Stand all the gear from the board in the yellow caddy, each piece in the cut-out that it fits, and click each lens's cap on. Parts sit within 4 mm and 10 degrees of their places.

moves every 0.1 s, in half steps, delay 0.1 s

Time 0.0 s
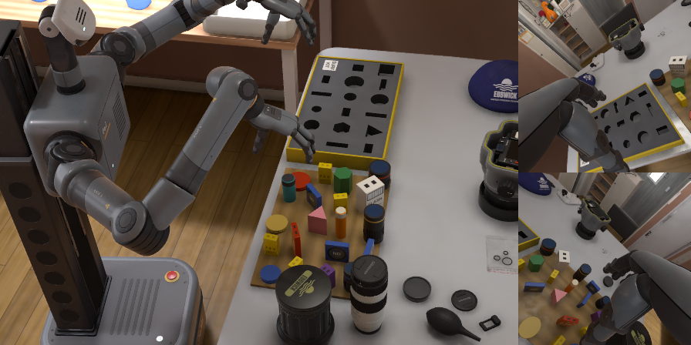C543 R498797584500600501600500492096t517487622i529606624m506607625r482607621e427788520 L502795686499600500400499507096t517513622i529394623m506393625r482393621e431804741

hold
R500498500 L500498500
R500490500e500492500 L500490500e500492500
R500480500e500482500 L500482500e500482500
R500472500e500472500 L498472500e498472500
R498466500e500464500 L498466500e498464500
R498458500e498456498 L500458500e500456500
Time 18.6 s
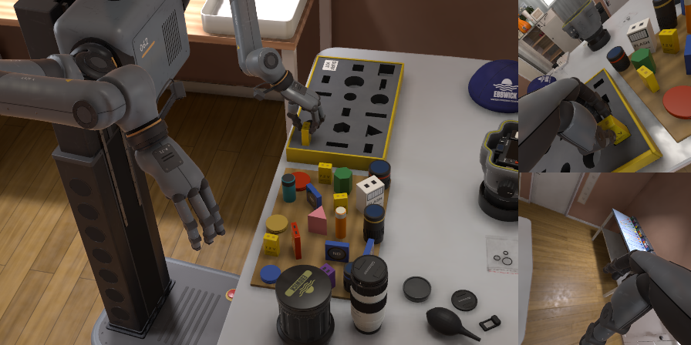C543 R463729473500600500564500423096t517487622i529606623m506607625r482607621e363692518 L511855669502600498403502524015t516469623i525438625m506438624r486457556e465743735

L500520500
hold
hold
hold
L500512500t501493498i500504499m500504499
L500522500t500499500i500501500m500501500
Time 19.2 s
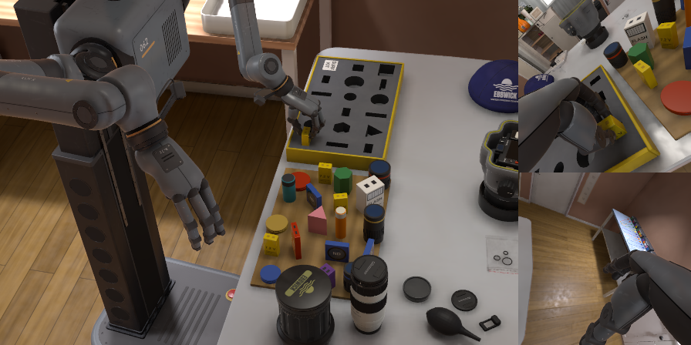C543 R463729473500600500564500423096t517487622i529606623m506607625r482607621e363692518 L511859669502600498403502524015t516469623i525438625m506438624r486457556e465748734

L500518500t500501500i500499500m500499500
Lt500501500i500498500m500498500
Lt500502500i500497500m500497500
Lt500502500i500497500m500497500
L500496500t500508500i501492500m500492500r500501504
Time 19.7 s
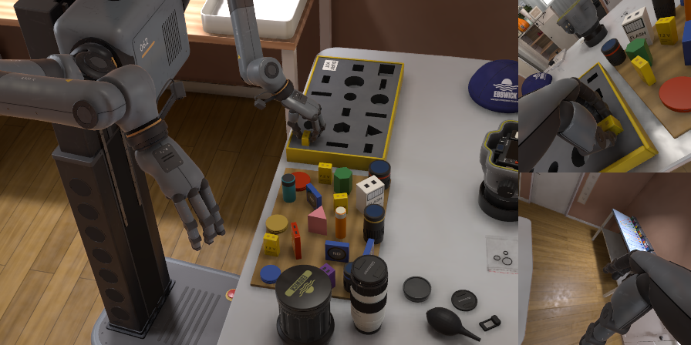C543 R463729473500600500564500423096t517487622i529606623m506607625r482607621e363692518 L511862669502600498403502524019t516471623i525436625m506436625r486457556e464750734

L500488500i501492500m500492500r500503506
L500474500r500502507
L500460494t501503500r500501506
L507456465500506500500r500500505
L516458436501514502500
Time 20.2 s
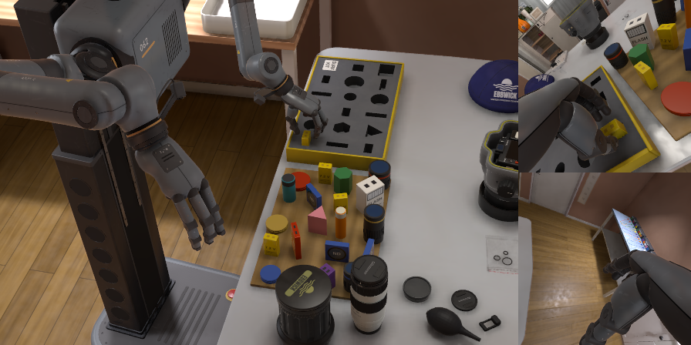C543 R463729473500600500564500423096t517487622i529606623m506607625r482607621e363692518 L511857669502600498403502524036t516479623i526427625m506427625r487460563e465746735

L521470411501520502500e536522480
L524482396502524499500e542540472
L524486390502526499500e546550463
L524488390501526502500e548548456
L524488392500526500500e551544451
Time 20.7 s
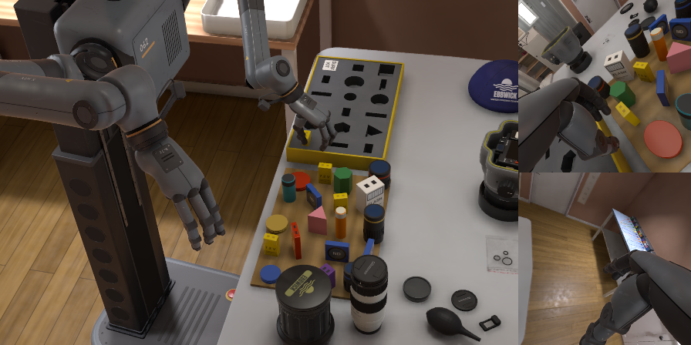C543 R463729473500600500564500423096t517487622i529606623m506607625r482607621e363692518 L516850645501600499409501541037t517480624i526427625m506427625r487460566e474753729

L524488392500526500500e553540444
L524488392500526500500e556534439
L524486392500526500500
L524486390500526500500
L524488392501524502500
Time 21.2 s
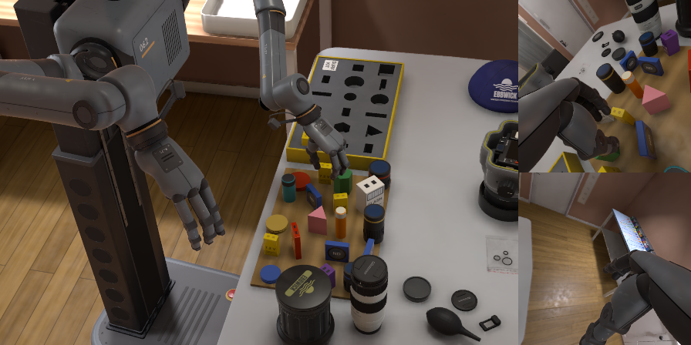C543 R462729473500600500564500423096t517487622i529606623m506607625r482607621e363692518 L523847616500600500422500562037t517480624i526427625m506427625r487460566e489763713

L523490401501522502500
L518494414498520501500e541504431
L512506439498514501500
L508514462
L504512482500502500500
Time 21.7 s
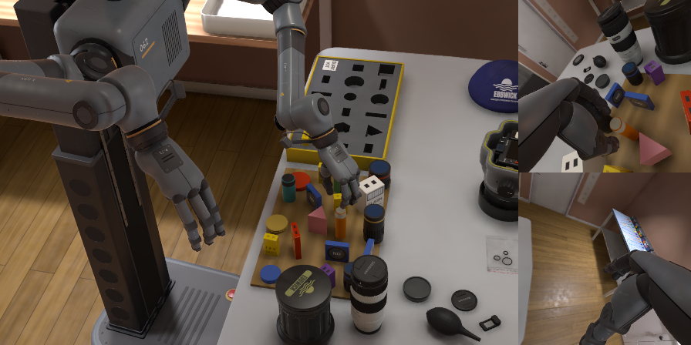C543 R463729473500600500564500423096t517487622i529606623m506607625r482607621e363692518 L528846591499600500435499576037t517480624i526427625m506427625r487460566e500766694

hold
hold
hold
hold
L502510501
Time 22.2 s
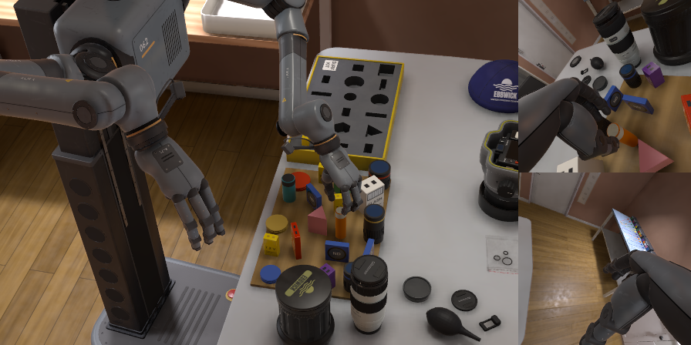C543 R462729473500600500564500423096t517487622i529606623m506607625r482607621e363692518 L529847589499600500436499577037t517480624i526427625m506427625r487460566e501767692

L504520501
L502532499
L500538500
L498532501
L500518500
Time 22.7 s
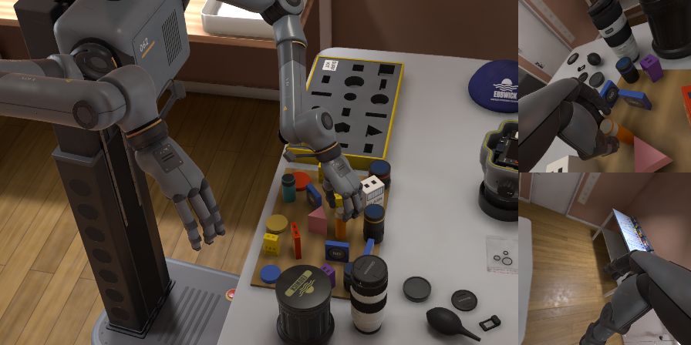C543 R463729473500600500564500423096t517487622i529606623m506607625r482607621e363692518 L529854589499600500436499577037t517480624i526427625m506427625r487460566e499771690

hold
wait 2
Lt500495500i499506500m500505500
hold
Lt500495500i499506500m500505500
Lt500496500i499506500m500505500
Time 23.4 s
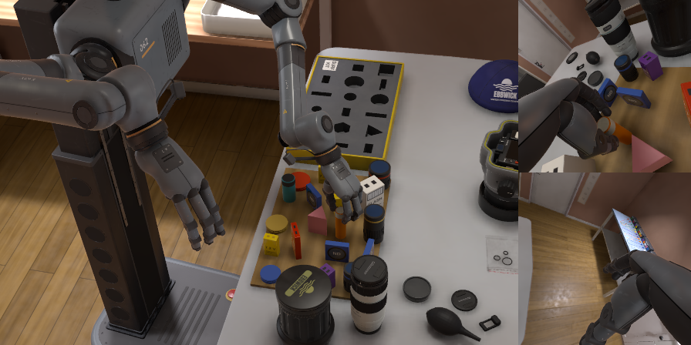C543 R463729473500600500564500423096t517487622i529606623m506607625r482607621e363692518 L529856589499600500436499577030t517476624i526431625m506430625r487460566e499772690

Lt500496500i499506500m500505500
Lt500496500i499507500m500505500
Lt500501500i500501499m500505500
Lt500499500i500503499m500501500
Lt501492498i500506498m500502498r500500499
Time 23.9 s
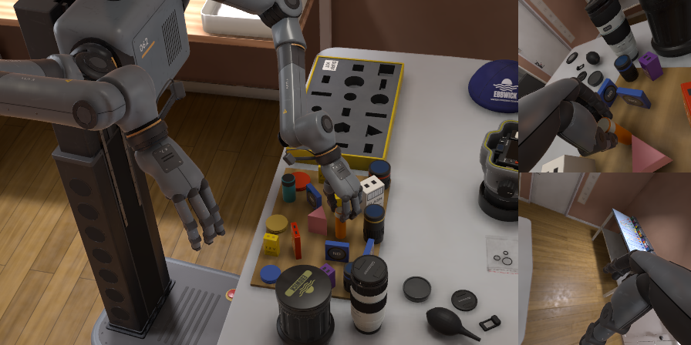C543 R462729473500600500564500423096t517487622i529606623m506607625r482607621e363692518 L529856589499600500436499577021t517474624i525437626m506436625r487460566e499772690

Lt501485496i499508498m500504497r500500497
Lm500504498
Lt501487497r500500497
L500490500m500505499r500500497
L498472501
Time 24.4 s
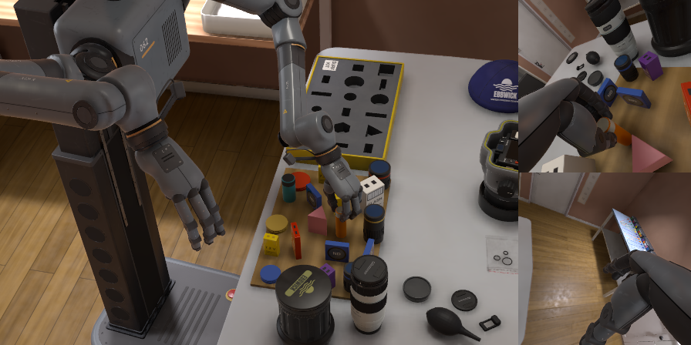C543 R463729473500600500564500423096t517487622i529606623m506607625r482607621e363692518 L529856589499600500436499577019t516473623i525437625m506437624r487459563e499772690

L500448506t502488497r500500497
L499428519500498500500e515454531
L497418536500496500500t502487497i499508498m500505498r500500497e511444547
L494416555500490500500t502486496i499509497m500506497e500444560
L491434575500486500500t502484496i499510497m500507497r500499498e484448571
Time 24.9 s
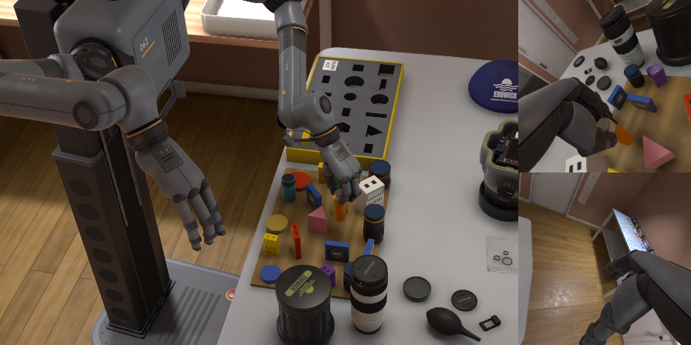C543 R463729473500600500564500423096t517487622i529606623m506607625r482607621e363692518 L529843592499600500435499576019t516473623i525437625m506437625r487459560e501763697

L492462593500482500500
L491488604501478502500r500499499
L490504608502478501500r500499499
L490510608502478499500
L492510608500478500500
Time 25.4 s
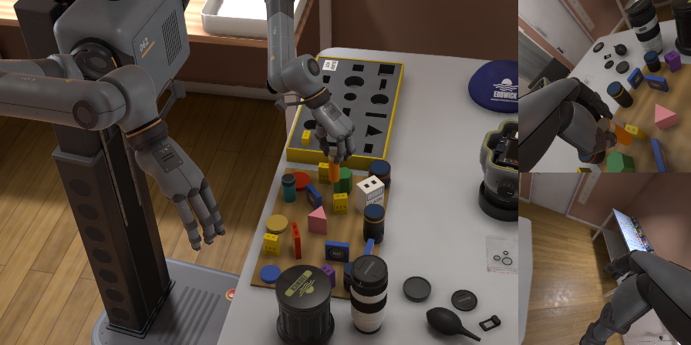C543 R463729473500600500564500423096t517487622i529606623m506607625r482607621e363692518 L527832618499600500423499563019t516473623i525438625m506437624r487458557e492752717

L491510606500478500500
L490510606500478500500e452444544
L490512606500478500500e459438534
L492512608500478500500e460442528
L492512608502478501500
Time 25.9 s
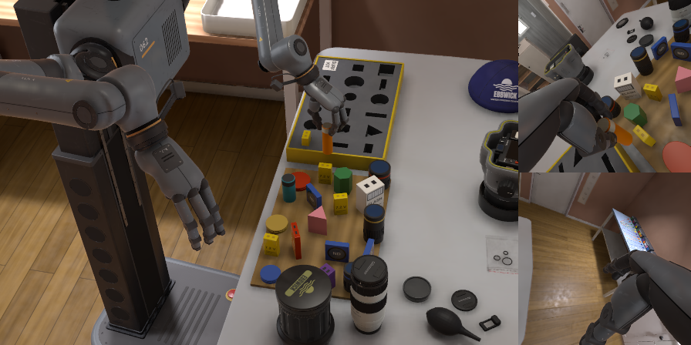C543 R462729473500600500564500423096t517487622i529606623m506607625r482607621e363692518 L524835647499600499411500546019t516473623i525438625m506437624r486458557e478738730

L490510608502478501500
L492510608500478500500
L490512606500478500500
L490512606500478500500
L492510608500478500500
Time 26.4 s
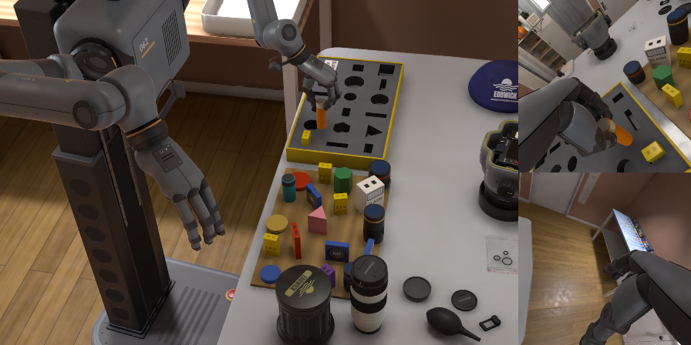C543 R462729473500600500564500423096t517487622i529606623m506607625r482607621e363692518 L522838676499600500404499527019t516473623i525438625m506437624r486458557e469723734

L492512602500480500500
L494512591501482502500t503484495r500499500
L495516572501486502500
L496520547500492500500
L496518524500496500500
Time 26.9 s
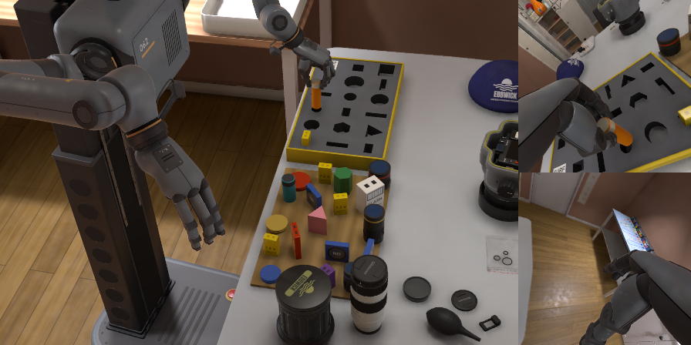C543 R463729473500600500564500423096t517487622i529606623m506607625r482607621e363692518 L520841701499600500401499510019t517472623i525438625m506437624r486457557e467715733

L498508509
L499502502
hold
hold
L501504498498500499500
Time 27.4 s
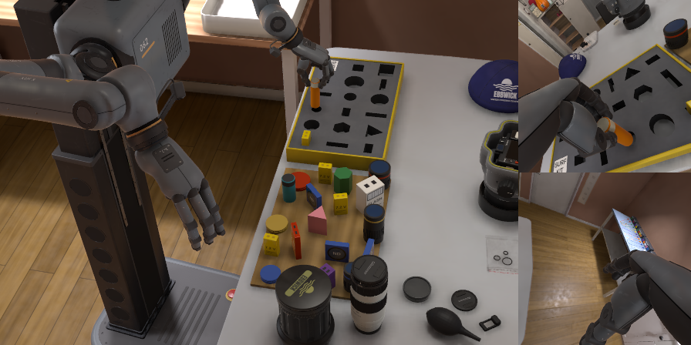C543 R463729473500600500564500423096t517487622i529606623m506607625r482607621e363692518 L519844704499600500400499509019t517472623i525438625m506437624r486457557e467717734

L503510497497500497500
L502510499
L500508500499500498500
L500512500
L500520500
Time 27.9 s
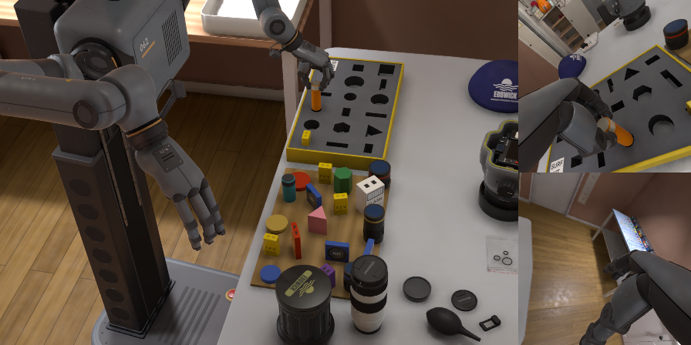C543 R463729473500600500564500423096t517487622i529606623m506607625r482607621e363692518 L519846704501600499400501509019t517472623i525438625m506437624r486457557e467719734

L500528500
L500530500
L500520500
L500506500
hold
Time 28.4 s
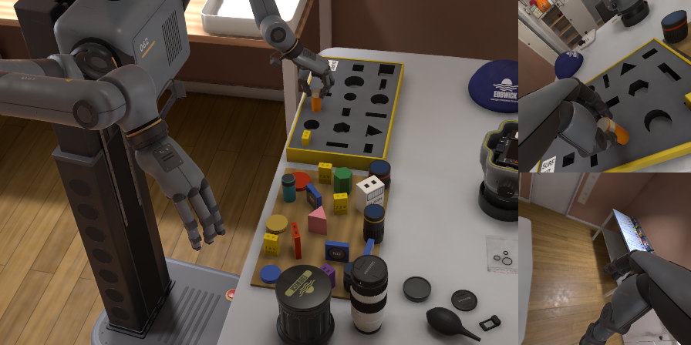C543 R463729473500600500564500423096t517487622i529606623m506607625r482607621e363692518 L520852704501600499400501509019t517472623i525438625m506437624r486457557e466726736

hold
hold
L500512500t502488497i499507498m500505498
L500522500t501496499i500502499m500502499
L500518500t500501500i500499500m500499500
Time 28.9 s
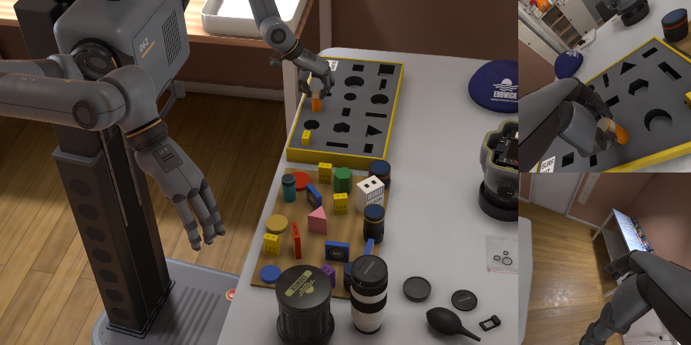C543 R462729473500600500564500423096t517487622i529606623m506607625r482607621e363692518 L520854704501600499400501509019t517473623i525437625m506437624r486457557e466727736

Lt500501500i500499500
Lt500502500i500498500m500498500
Lt500502500i500498500m500497500
L500496500t500505500i501493500m500494500r500501501
L500490500t500504500r500501505
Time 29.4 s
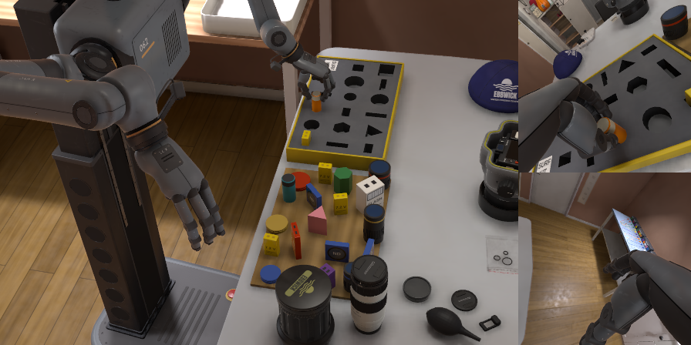C543 R462729473500600500564500423096t517487622i529606623m506607625r482607621e363692518 L520855704501600499400501509025t517476623i525434625m506434624r486457557e466730736

L500474500t500501500m500496500
L498458494r500501505
L497450472r500501505
L494452446500498500500r500501504
L488472418500494500500r500501503
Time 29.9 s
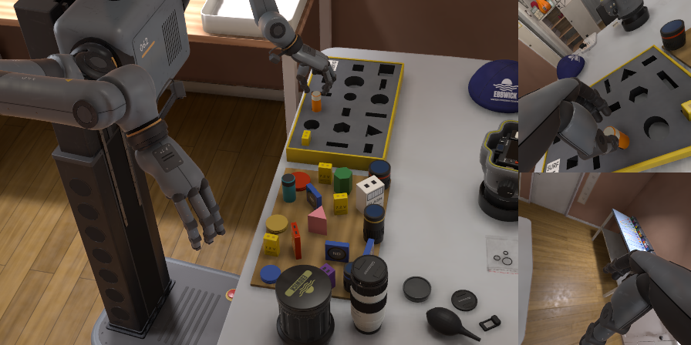C543 R463729473500600500564500423096t517487622i529606623m506607625r482607621e363692518 L519846700501600499400501508032t517478623i526429625m506429624r487459564e466722735

L485492398500492500500r500501502
L483502391501494502500e513560501
L483504391501494502500e520572497
L485504390500494500500
L484504388500492500500
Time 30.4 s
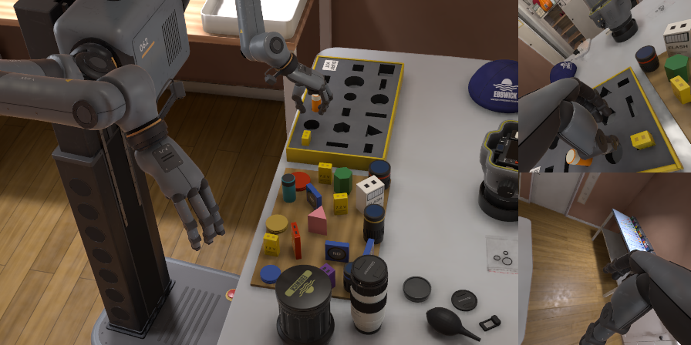C543 R462729473500600500564500423096t517487622i529606623m506607625r482607621e363692518 L515844673500600499400500502032t517477623i526429625m506429624r487460567e469731735

L484504388500492500500
L485502390500494500500
L485502390500494500500e524604450
L485504390500492500500e526602435
L485504390500492500500e525598423
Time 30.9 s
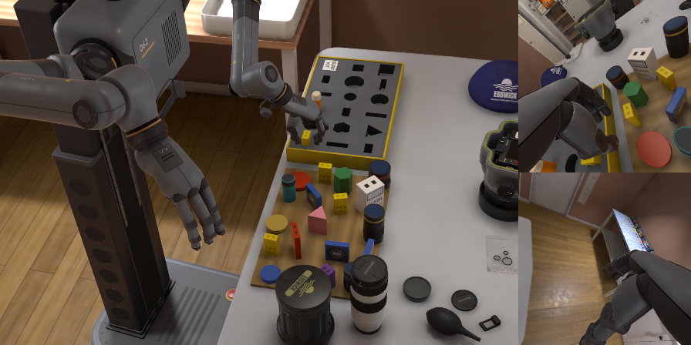C543 R462729473500600500564500423096t517487622i529606623m506607625r482607621e363692518 L511845643500600499400500496032t517477623i526429625m506429624r487460567e474759727

L484504388502494499500e523592415
L484502388500494500500e520584405
L483502391501494502500e514574401
L483504391501492502500e513562395
L485504390500492500500e509552390
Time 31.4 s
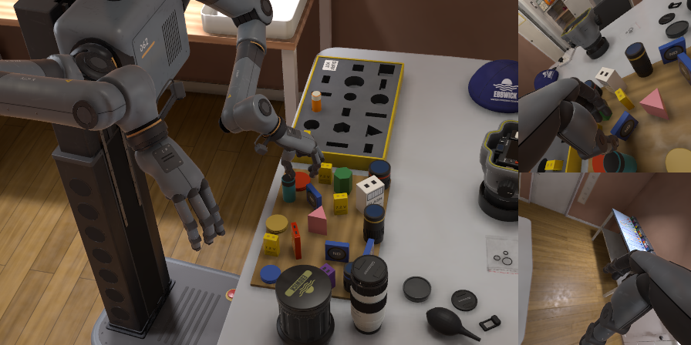C543 R462729473500600500564500423096t517487622i529606623m506607625r482607621e363692518 L506846613499600500401499489032t517477623i526429625m506429624r487460567e480782703

L484502388500494500500e504542387
L483502391500494500500e501532388
L485504398498494501500e496522395
L487508412498494501500e494514410
L491514438
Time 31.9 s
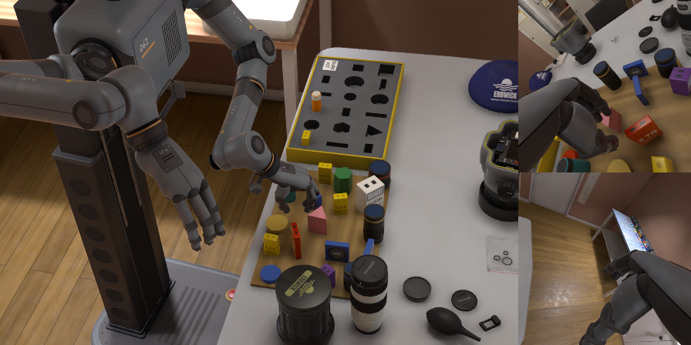C543 R462729473500600500564500423096t517487622i529606623m506607625r482607621e363692518 L502847584499600500401499483032t517477623i526429625m506429624r487460567e481793673

L494518464
L498512484
hold
L501500502500500500500
L501500502
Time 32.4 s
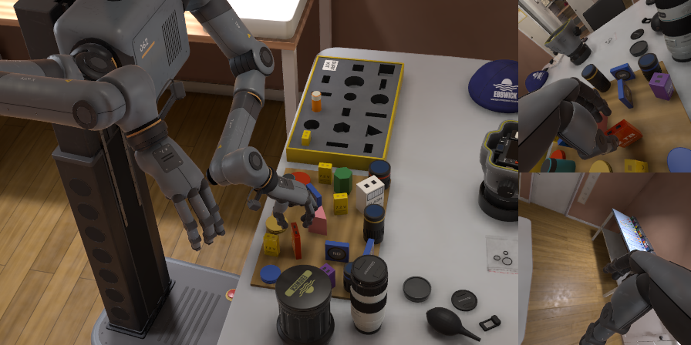C543 R462729473500600500564500423096t517487622i529606623m506607625r482607621e363692518 L501850577499600500402499482032t517477623i526429625m506429624r487460567e479794663

L500502500
L502508499
L502518499498502501500
L500530500
L501538502
L500530500
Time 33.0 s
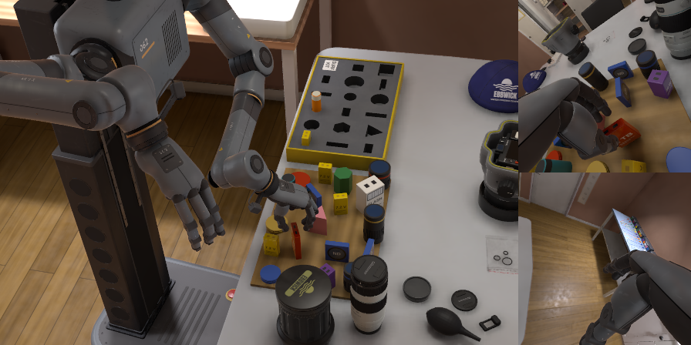C543 R463729473500600500564500423096t517487622i529606623m506607625r482607621e363692518 L502854577499600500402499483032t517477623i526429625m506429624r487460567e479794663

L500518500
L500508500
hold
hold
Lt500498500i500504499m500502500
Lt500496500i499507499m500505500
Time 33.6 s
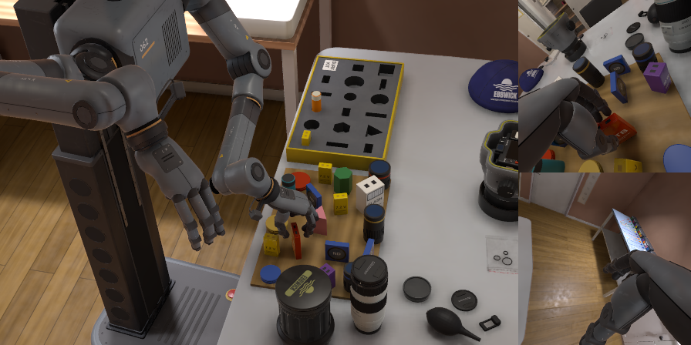C543 R463729473500600500564500423096t517487622i529606623m506607625r482607621e363692518 L502858577499600500402499483032t517477623i526429625m506429624r487460567e478795662

hold
Lt500496500m500505500
Lt500497500i500503500m500505500
Lt499497500i500503500m500505500
Lt499497500i500503500m500505500
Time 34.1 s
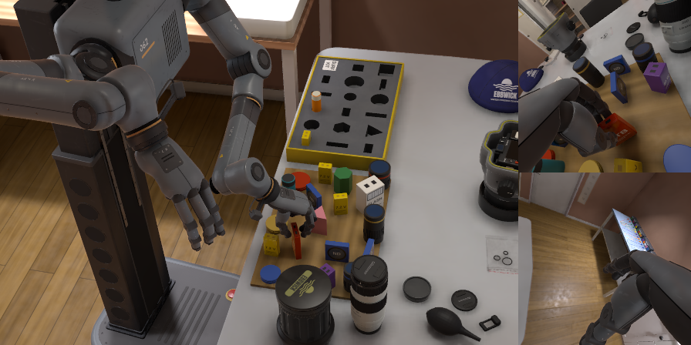C543 R462729473500600500564500423096t517487622i529606623m506607625r482607621e363692518 L502858577499600500402499483020t517472623i525436624m506436624r487460567e478795662

Lt500496500i500503500m500505500
Lt500496500i500503500m500505500
Lt500496500i500503500m500505500
Lt500501500i500504500m500499500
Lt500497499i500501500m500502499
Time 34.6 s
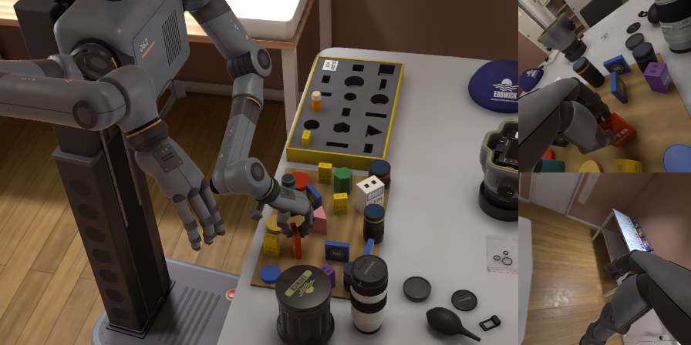C543 R462729473500600500564500423096t517487622i529606623m506607625r482607621e363692518 L502858577499600500402499483012t517469624i525440624m506442625r487460567e478795662

Lt501491498i500502499m500504498r500500498
Lt502484495i500504498m500508496r500500497
L500496500t502484495i500506498
L500480500t501485495m500509496r500500497
L501458502i499507498r500500497e512492507
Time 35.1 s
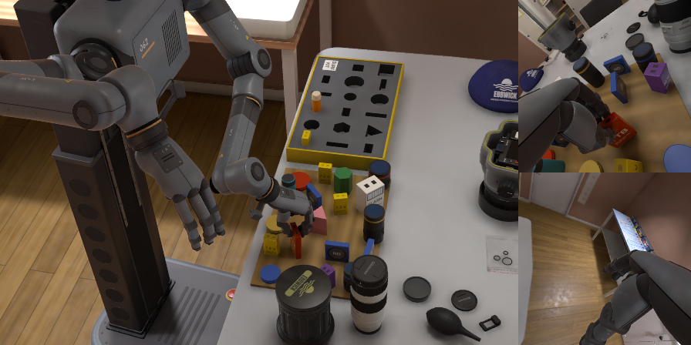C543 R463729473500600500564500423096t517487622i529606623m506607625r482607621e363692518 L502858577499600500402499483010t517467623i525440624m506442624r487460564e478795662

L506436513
L511420526500502500500r500500497
L519416547500504500500
L528424565502506499500e525480568
L537452583502506499500r500499498e521474585
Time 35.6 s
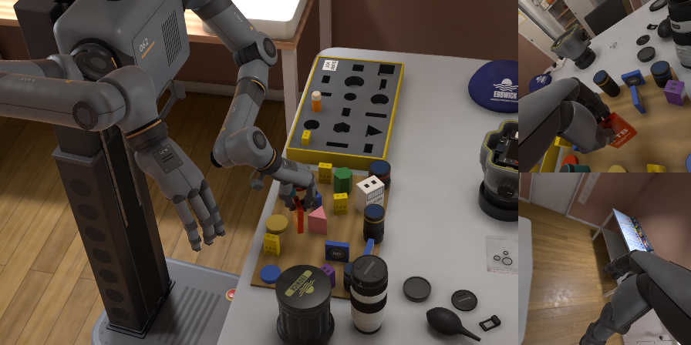C543 R462729473500600500564500423096t517487622i529606623m506607625r482607621e363692518 L505839584499600499401499485009t517467623i525440624m506442625r487460560e482793670

L542480594500506500500e512468598
L544498600500508500500e504462605
L546502599500508500500r500499498e497456604
L544504600502508499500e492450600
L544504600501508498500e486442595
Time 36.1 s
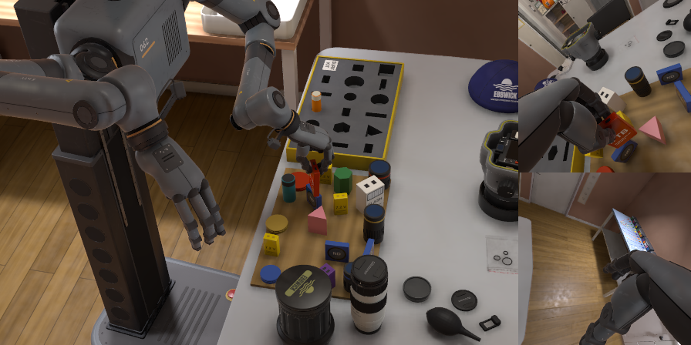C543 R463729473500600500564500423096t517487622i529606623m506607625r482607621e363692518 L516835610499600499400499492009t517467623i525440624m506442625r487458557e484783696

L546504599499508498500e485434589
L546504599500508500500e483428581
L546504601500508500500e481424574
L544504602500508500500e478420564
L544504600500506500500e481420553
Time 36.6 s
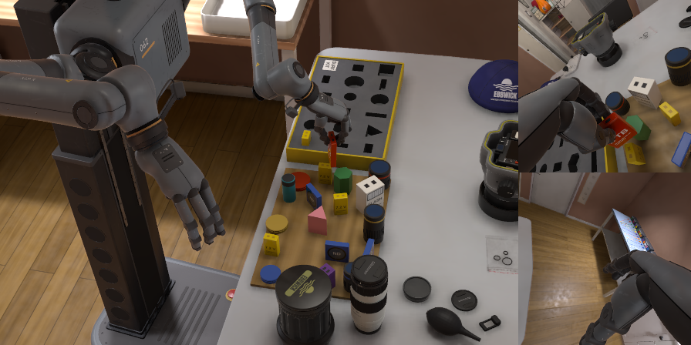C543 R463729473500600500564500423096t517487622i529606623m506607625r482607621e363692518 L528837637499600500400499499009t517467623i525440624m506442625r487458556e480765719

L544504600500506500500
L544504600500508500500
L546504599500508500500
L546506599500508500500
L544504600499508498500
